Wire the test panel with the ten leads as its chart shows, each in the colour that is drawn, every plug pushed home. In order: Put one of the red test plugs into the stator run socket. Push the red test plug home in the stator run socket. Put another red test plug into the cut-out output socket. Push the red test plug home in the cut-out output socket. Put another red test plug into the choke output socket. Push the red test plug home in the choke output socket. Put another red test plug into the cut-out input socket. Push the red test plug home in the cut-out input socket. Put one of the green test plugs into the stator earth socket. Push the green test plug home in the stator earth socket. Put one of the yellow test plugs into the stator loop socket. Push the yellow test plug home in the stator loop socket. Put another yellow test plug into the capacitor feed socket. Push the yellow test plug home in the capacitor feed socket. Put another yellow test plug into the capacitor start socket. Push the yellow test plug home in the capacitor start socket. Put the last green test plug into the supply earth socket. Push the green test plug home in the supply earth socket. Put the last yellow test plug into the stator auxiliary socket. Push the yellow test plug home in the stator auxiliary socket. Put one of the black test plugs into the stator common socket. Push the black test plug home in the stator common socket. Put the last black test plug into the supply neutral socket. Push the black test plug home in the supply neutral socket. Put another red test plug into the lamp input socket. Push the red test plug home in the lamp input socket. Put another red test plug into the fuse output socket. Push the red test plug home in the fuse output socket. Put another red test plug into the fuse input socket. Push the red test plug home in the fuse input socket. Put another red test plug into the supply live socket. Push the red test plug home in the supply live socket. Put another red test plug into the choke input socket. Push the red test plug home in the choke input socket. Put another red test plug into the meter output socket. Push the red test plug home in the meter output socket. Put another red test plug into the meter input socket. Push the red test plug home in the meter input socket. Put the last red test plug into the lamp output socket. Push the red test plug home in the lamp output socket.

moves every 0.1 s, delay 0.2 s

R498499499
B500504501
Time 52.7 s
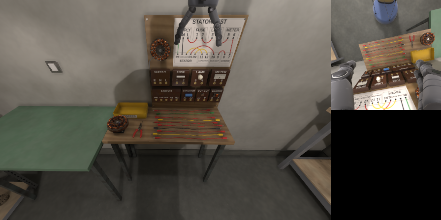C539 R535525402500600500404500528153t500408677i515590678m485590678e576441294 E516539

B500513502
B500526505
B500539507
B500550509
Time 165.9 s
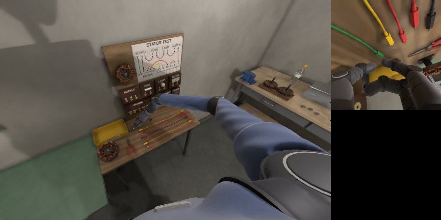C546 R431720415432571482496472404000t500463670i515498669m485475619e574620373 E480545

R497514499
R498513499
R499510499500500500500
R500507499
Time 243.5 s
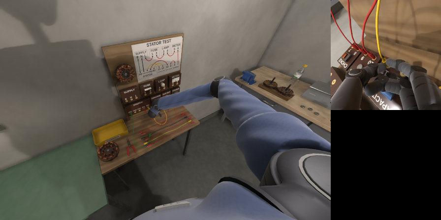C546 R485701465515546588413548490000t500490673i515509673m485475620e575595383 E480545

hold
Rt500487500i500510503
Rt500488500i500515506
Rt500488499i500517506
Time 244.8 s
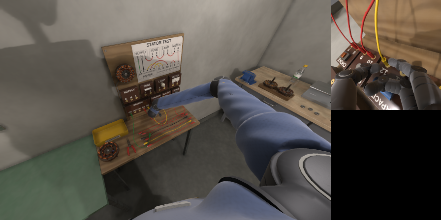C546 R484701465514546588413548490000t500476669i515515678m485475620e574595383 E480545

R501498495
R503499491501500501500
R505501490502500501500
R507503492503500501500
R507504495
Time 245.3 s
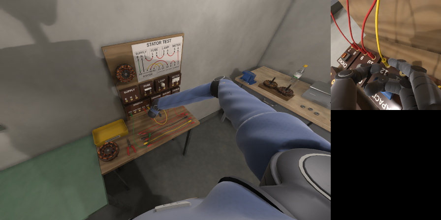C546 R485701464514545588412547490000t500476669i515515678m485475620e576595383 E480545

R506504498
R503501499501500500500
hold
hold
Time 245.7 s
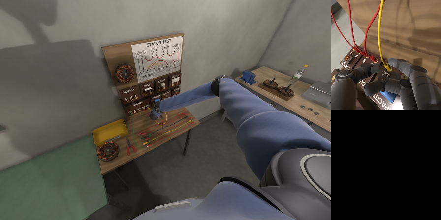C546 R488703462514543589412546491000t500476669i515515678m485475620e576593383 E480545

R499498499
hold
hold
Rt500513499i500486493
hold
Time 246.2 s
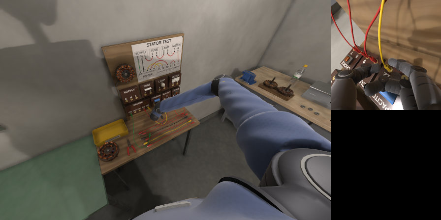C546 R488704462514543589412547491000t500476669i515515678m485475620e576593384 E480545

Rt500510500i500488494
Rt500505500i500494497
Rt500508496i500490494
Rt500509494i500486491
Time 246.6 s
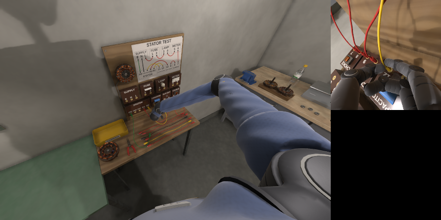C546 R488704462514543589412547491000t500486669i515505673m485475620e576593384 E480545

Ri500483490
Rt500509494i500483489
Rt500510494i500483490
hold
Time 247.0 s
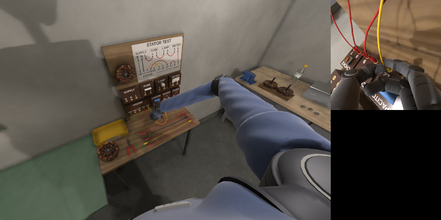C546 R488704462514543589412547491000t500488667i515503671m485475620e576593384 E480545

hold
R498498502500501501500
R496498505
R494498506t500501502i500496500
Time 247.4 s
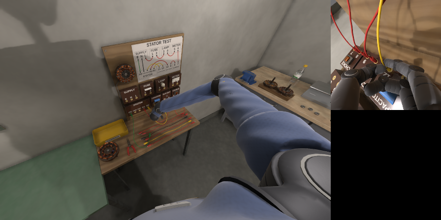C546 R488704462514543589412546491000t500489667i515503671m485475620e576593384 E480545

R493498507t500504500i500494499
R493498507t500507498i500492499
R494498507t500510495i500490497
R496498507t500513493i500489495
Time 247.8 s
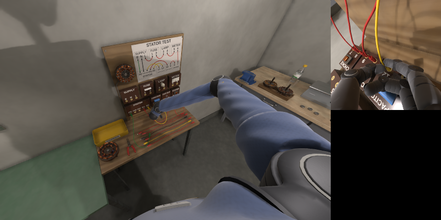C546 R486704465514543589412546492000t500487668i515502672m485475620e574595384 E480545

R497498507t500515492i500488493
R497499507
hold
hold
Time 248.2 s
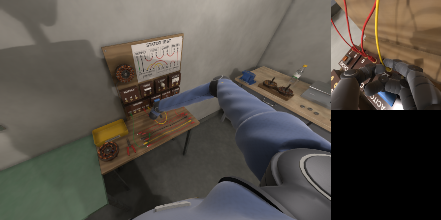C546 R486704466514543589412546492000t500488666i515502672m485475620e573595384 E480545

R495497505t500503501i500496497
R495497503t500506500i500494496
R497497501t500509499i500492495
R498498501t500512496i500489494
R498498500t500514493i500486492
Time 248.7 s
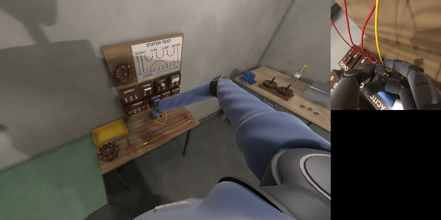C546 R486704465514543589412546492000t500488667i515503672m485475620e573595384 E480545

Rt500515492i500484491
hold
hold
hold
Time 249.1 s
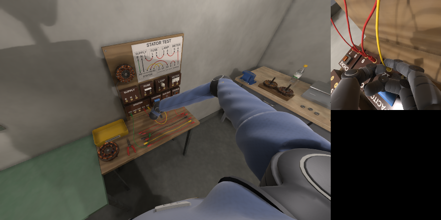C546 R487704465514543589411546492000t500489666i515504672m485475620e574594384 E480545

Rt500484502i500507505
Rt500485502
Rt500488500i500508505
Rt500486501i500508505
Rt500490501i500504503
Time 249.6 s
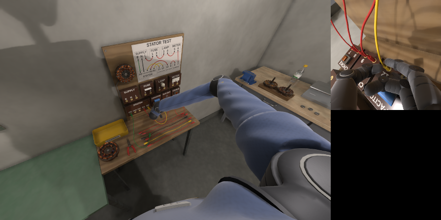C546 R486704465514543589411546492000t500476668i515509676m485475620e574594384 E480545

Rt500494502i500499500
Rt500500501i500496498
Rt500501501i500495498
hold
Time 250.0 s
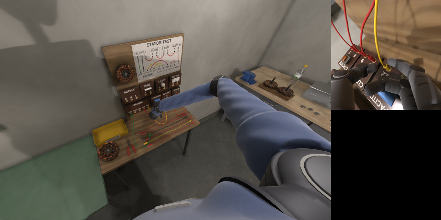C546 R487704465514543589411546492004t500467669i515512678m485475620e574594384 E480545

hold
R497493490i500497498
R496489480500501500500i500497498
R501489471499505502500i500497498e515523490
R507492466499509504500i500500501e519538483
